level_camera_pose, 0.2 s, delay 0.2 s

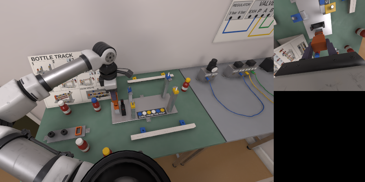R -113 460 384, 0 100 0, 19 0 -98, 42. Base. Camera 625, 0 75 66, 100 0 0
R472615346500600500519500402042 B500500500

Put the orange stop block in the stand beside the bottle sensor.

R471618346501600500519500402032
